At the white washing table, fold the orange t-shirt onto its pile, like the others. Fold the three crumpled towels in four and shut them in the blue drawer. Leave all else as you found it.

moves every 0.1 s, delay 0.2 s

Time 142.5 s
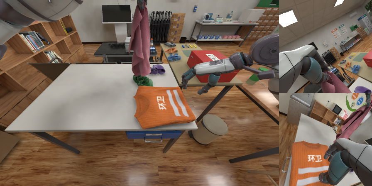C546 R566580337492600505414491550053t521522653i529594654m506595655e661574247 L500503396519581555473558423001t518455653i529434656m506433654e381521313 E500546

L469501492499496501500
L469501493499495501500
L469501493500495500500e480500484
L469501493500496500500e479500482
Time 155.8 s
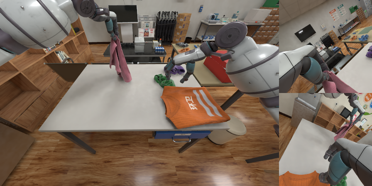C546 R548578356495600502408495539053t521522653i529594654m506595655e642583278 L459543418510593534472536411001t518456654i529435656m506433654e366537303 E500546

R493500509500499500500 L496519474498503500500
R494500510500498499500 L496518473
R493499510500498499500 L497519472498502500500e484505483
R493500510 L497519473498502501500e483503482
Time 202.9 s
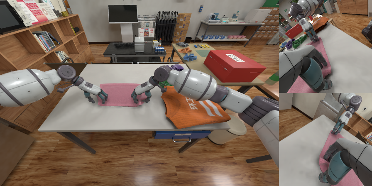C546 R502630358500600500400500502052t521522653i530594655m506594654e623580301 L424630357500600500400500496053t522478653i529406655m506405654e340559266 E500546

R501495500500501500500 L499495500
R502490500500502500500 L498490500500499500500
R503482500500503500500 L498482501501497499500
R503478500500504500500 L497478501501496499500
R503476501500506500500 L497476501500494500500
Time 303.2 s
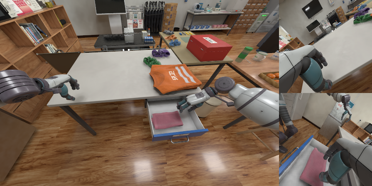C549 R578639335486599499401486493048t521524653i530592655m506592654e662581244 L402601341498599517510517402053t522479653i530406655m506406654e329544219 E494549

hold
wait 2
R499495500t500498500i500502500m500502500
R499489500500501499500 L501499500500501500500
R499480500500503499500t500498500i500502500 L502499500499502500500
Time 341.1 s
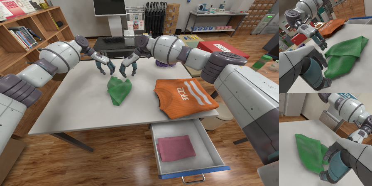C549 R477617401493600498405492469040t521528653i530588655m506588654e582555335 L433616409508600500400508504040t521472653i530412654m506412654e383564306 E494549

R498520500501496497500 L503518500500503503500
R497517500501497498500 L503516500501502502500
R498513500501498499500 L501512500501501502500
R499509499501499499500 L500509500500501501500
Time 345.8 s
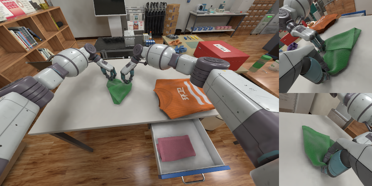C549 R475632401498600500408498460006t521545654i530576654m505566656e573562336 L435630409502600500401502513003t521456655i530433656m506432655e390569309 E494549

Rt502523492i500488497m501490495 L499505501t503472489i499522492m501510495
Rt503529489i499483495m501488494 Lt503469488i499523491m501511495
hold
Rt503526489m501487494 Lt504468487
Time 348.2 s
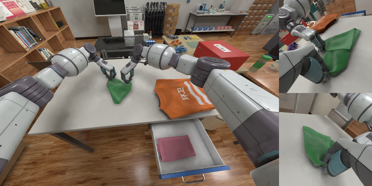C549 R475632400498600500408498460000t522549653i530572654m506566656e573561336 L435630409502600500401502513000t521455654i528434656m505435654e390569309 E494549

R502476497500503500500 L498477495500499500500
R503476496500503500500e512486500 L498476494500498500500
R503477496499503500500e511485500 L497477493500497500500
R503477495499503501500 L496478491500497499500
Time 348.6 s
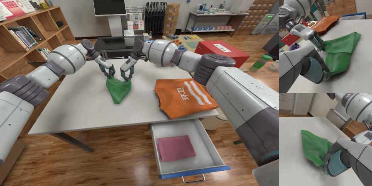C549 R476624400499600499407499463000t522549653i530572654m506566656e576558336 L434622408501600500401501511000t521455654i528434656m505436654e386566308 E494549

R503479493499503501500 L496479488499497499500
R504479493500504501500 L495479487499497499500e481492488
R503479491500504501500 L496479485500498499500
R504480490499503501500 L495479484500498499500
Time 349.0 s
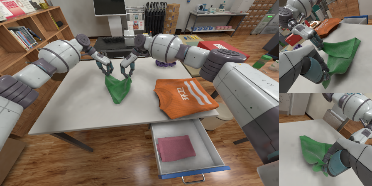C549 R477614398498600499406498467000t522549653i530572654m506566656e582553335 L433613404502600500400502507000t521455654i528434656m505436654e380564304 E494549

R503480489499503501500e515489497 L495480483500497499500
R504480490499503501500 L494480483499497499500
R504480489500503500500 L493481482499497499500
R504480489500503500500 L494479482
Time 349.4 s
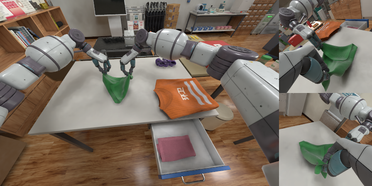C549 R478606394497600499404497471000t522549653i530572654m506566656e588549334 L431605398502600501400502503000t521455654i528434656m505435654e371561298 E494549

R504480489499504501500 L495480482500498499500
R504479489499504501500 L495480483500497499500e483492485
R504480489499503501500 L494480483499497499500e484491485
R503480489500503501500 L494479484499498498500e486491486
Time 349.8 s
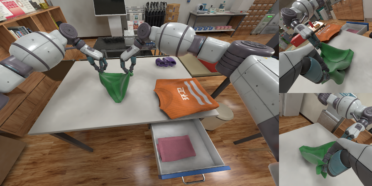C549 R480597390496600499403496476000t522549653i530572654m506566656e594545332 L429596391503600501400503500000t520455654i528434656m505435654e364559292 E494549

R504481489 L494480484500498498500
R504480489500502501500 L495481485500498499500
R503480489499502501500e512488495 L495480485500498499500
R503480490499503501500 L495479485499498499500
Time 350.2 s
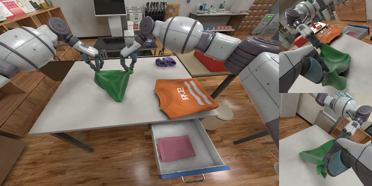C549 R481590385495600499402495480000t522549653i530572654m506566656e599541330 L426588384505600501400505496000t520455654i528434656m505435654e358556286 E494549

R503480489499503501500 L494480484499498499500
R503480488 L494480484
R504480488500502501500 L495480484500498499500
R503480488500503501500 L495480484500498499500
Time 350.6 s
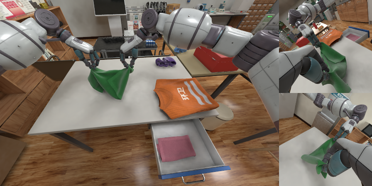C549 R482581381494600499402493484000t521549653i530572654m506566656e604536329 L424580378506600501400506493000t520455654i529434656m505435654e353554281 E494549

R503480488500503501500 L494481484500498499500e489491486
R503480487499502501500 L494481484500499499500e490490487
R503480487499502501500 L494480484499498498500
R503480487499503501500e510488494 L495481484
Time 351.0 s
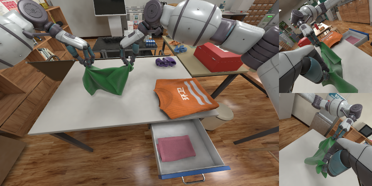C549 R484573376492600499401492487000t521549653i530572654m506566656e608533326 L422572371507600501401507491000t520455654i529434656m505435654e349551275 E494549

R503481488500503501500e511488493 L494481484500498499500
R503482489500502501500 L495482485
R502484489500501501500 L495484487500498499500
R502489492499501500500 L497490490
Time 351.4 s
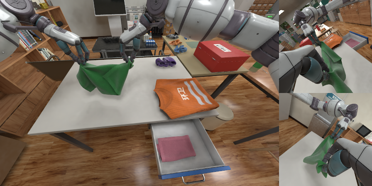C549 R485565371491600499401491491000t521549653i530572654m506566656e612529324 L420564365509600501401509489000t520455654i529434656m505435654e345548270 E494549

R502493495499501500500 L497492494
R501496498
hold
hold
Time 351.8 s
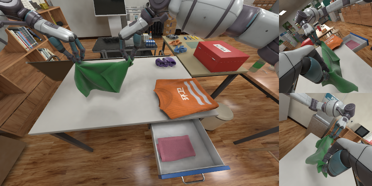C549 R486560367490600499401490493000t521549653i530572654m506566656e614527323 L419559360510600502401510487000t520455654i529434656m505435654e343547266 E494549

R500500500
hold
hold
hold
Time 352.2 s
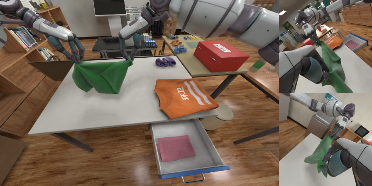C549 R486560367490600499401490493000t521549653i530572654m506566656e614527323 L419559360510600501401510487000t520455654i529434656m505435654e343547266 E494549

hold
hold
L500500499
hold
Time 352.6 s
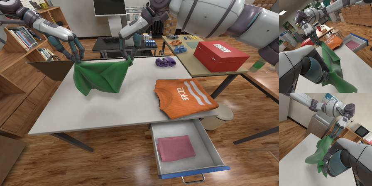C549 R486560367490600499401490493000t521549653i530572654m506566656e614527323 L419559360510600501401510487000t520455654i529434656m505435654e343547266 E494549

hold
hold
hold
hold
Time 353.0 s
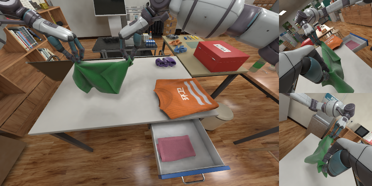C549 R486560367490600499401490493000t521549653i530572654m506566656e614527323 L419559360510600501401510487000t520455654i529434656m505435654e343547266 E494549

hold
hold
R500500500501499500500
R500499500500496500500 L500499500
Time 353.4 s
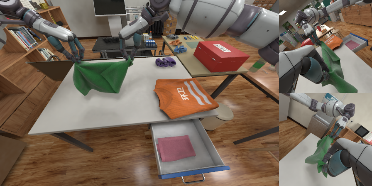C549 R486560367490600499401490493000t521549653i530572654m506566656e614527323 L419559360510600501401510487000t520455654i529434656m505435654e343547266 E494549

R501499500500493500500
R501499501500491500500
R501500500500489500500
R501499500499488500500e490503506 L499499500
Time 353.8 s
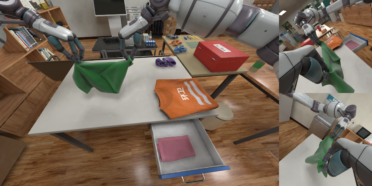C549 R486559367490599498401490488000t521549653i530572654m506566656e613528323 L419559360510600501401510487000t520455654i529434656m505435654e343546266 E494549

R501498500499487500500
R502498501499487500500 L499498500
R501498501500486500500
R501499500500486500500
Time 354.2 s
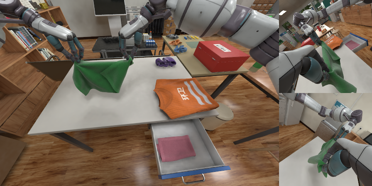C549 R486559367490599496405489472000t522549653i530572654m506566656e610529325 L418558360510600501401510487000t520455654i529434656m505435654e343546266 E494549

R501499500500487500500e486501507 L500499500
R502499500499487500500 L499499500
R502499501499487500500
R502499501499486500500 L499500500
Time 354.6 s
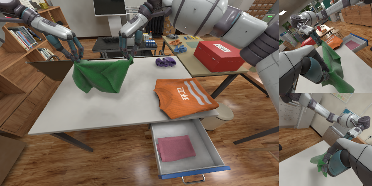C549 R487558367490599495412489454000t522549653i530572654m506566656e605531328 L418558360510600501401510487000t520455654i529434656m505435654e343546266 E494549

R501499500500486499500e484498507 L499499500
R501499500500486499500
R501498500500487499500 L499499500
R501498500499487500500 L500498500
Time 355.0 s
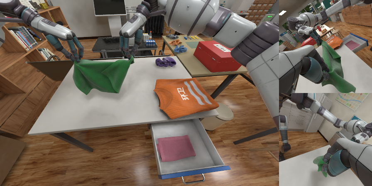C549 R487558367491599492422488438000t523550653i530573654m506565656e599532331 L418557360510600501401510487000t520455654i529434656m505435654e343546266 E494549

R502499501499487500500
R502499501500486500500e486497504 L499499500
R502499500500486499500
R501498500500486499500 L498499499
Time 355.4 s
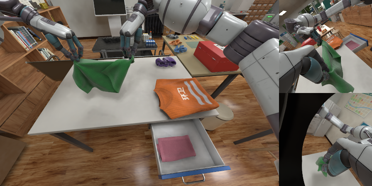C549 R488557367492599490435487425000t523550653i530573654m506565656e593532333 L418557360510600501401510487000t520455654i529434656m505435654e343546266 E494549

R501499500500487499500 L499500499
R501498501500487500500 L499499500
R502499500499486500500 L499499500500500499500
R502499500499486499500e485497503
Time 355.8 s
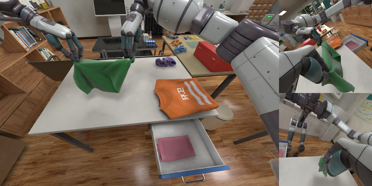C549 R488557367494599489450487414000t524550653i529574654m506565656e586532335 L418557360510599501401510487000t520455654i529434656m505435654e343546266 E494549

R501499500500488499500 L498499500
R501499500500489499500
R501499500500491499500
R502499500500494499500
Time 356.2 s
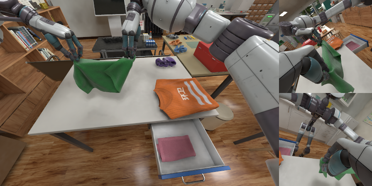C549 R489556367495599487466486407000t524550653i529573654m506564656e581531336 L418556360511599501402511487000t520455654i529434656m505435654e343546266 E494549

hold
hold
hold
hold
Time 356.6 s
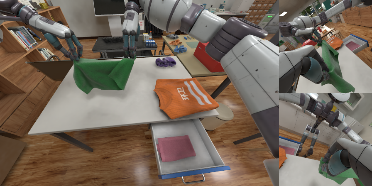C549 R489556367497599487475486404000t525551652i529574654m506564656e578531337 L418556360511599501402511487000t520455654i529434656m505435654e343546266 E494549

hold
hold
hold
hold
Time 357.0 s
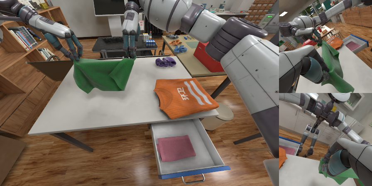C549 R489556367497599487475486404000t525551652i529574654m506564656e578531337 L418556360511599502402511487000t520455654i529434656m505435654e343546266 E494549

hold
hold
hold
hold
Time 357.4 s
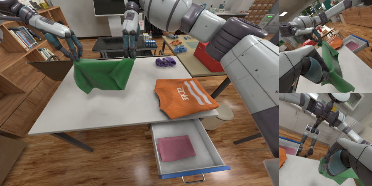C549 R489556367497599487475486404000t525551652i529574654m506564656e577531337 L418556360511599502402511487000t520455654i529434656m505435654e343546266 E494549

hold
hold
hold
R500502497500502500500 L499501497
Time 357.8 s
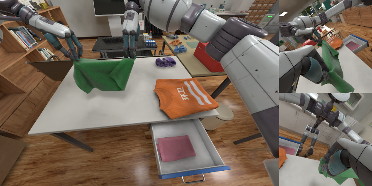C549 R489556367497599487475486404000t525551652i529574654m506564656e578531337 L418556360511599501402511487000t520455654i529434656m505435654e343546266 E494549

R500504493501504500500 L499503493500500501500
R500507489501507499500 L499506489
R499508485501510499500e522504494 L499508486
R499512483501513499500e526505493 L499510484499500501500
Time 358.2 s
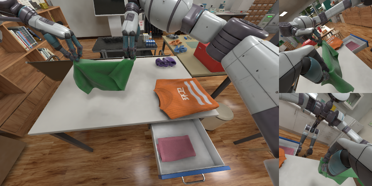C549 R489557366496599487472486405000t525551652i529573654m506564656e579531337 L418557359511599501401511487000t520455654i529434656m505435654e342546265 E494549

R498514483501515500500e530506491 L499512484
R498515486501515500500 L499514486500500501500
R498515488501516500500 L498514488500500501500e493499485
R498516491502516500500 L498515491500500501500
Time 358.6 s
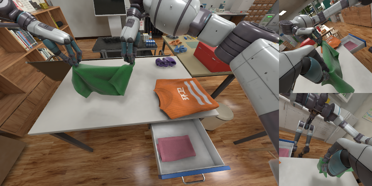C549 R488561360496599490457489410000t524550653i530573654m506564656e588533335 L418560353510600501401510487000t520455654i529434656m505435654e340547260 E494549

R498517493502516500500 L498516494499500501500
R498517496501515500500 L499516497
R497519500500513500500 L499517500500500501500i500523490
R497520504500512500500e513506494 L498518504500500501500
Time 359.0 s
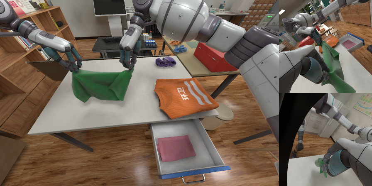C549 R487567356495600493439492421000t524550653i530573654m506564656e597536332 L417566349509600501401509486000t520455654i529434656m505435654e338547255 E494549

R497521507501512500500 L497520507500501501500
R497520511501512500500 L497522511500501501500
R497523513501511500500 L497522513500501501500
R496523516501511500500 L497522516500501501500
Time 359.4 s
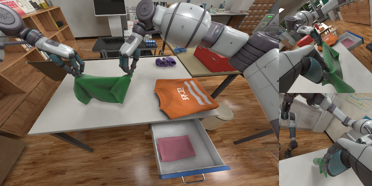C549 R486575357495600495426493433000t524550653i530573654m506565656e602539330 L417574350508600501401508487000t521455654i530434656m505435654e338550254 E494549

R496523518501511500500e503507498 L497523518
R496522519501511499500e501506499 L497524519500501501500
R497523519501511499500e501506499 L496523519
R497524519500511500500e501508499 L497523519500501501500
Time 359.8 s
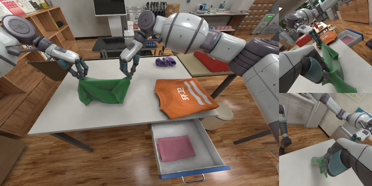C549 R485584363495600496417494445000t523550652i530573654m506565656e603543329 L415583356507600500401507488000t521455654i530434656m505435654e340553258 E494549

R497522519501511500500 L497523519
R497521518501510500500 L498522518500501502500
R497520517501508500500 L497521517e507504511
R498520517501506499500 L498519516
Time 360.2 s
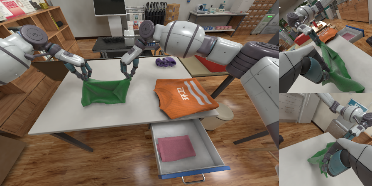C549 R484594371495600497409495458000t523550652i530572654m506565656e602545329 L414592364506600500401506489000t521455654i530434656m505435654e343557264 E494549

R498520517501505499500 L497519516501501501500
R497520517501504499500 L498520517
R498520518501504500500e493506502 L497520518500501501500
R497519518501504500500e491506503 L498520518500501501500
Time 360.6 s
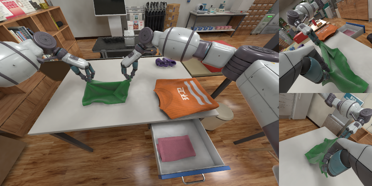C549 R482602378496600498406496467000t523550652i530572654m506565656e600549330 L413601371504600500401504490000t521455654i530434656m505435654e347560269 E494549

R498519518501503499500e490506503 L498519518
R497519517500503499500e489508503 L498519517501501502500
R498518519501504499500e489508503 L497519518500502502500
R497518519501504499500e488508503 L497519519
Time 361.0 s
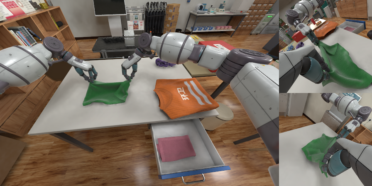C549 R481610385497600499404497471000t523550652i530572654m506565656e596552331 L412609378504600500400503492000t521455654i530434656m505435654e351563275 E494549

R498518519501504499500e488507503 L498518519500501501500
R498519519e487506503 L498518519501501501500
R498518519501503499500e488506502 L498518519501501501500
R498517519501503499500e486506503 L498518519500501501500
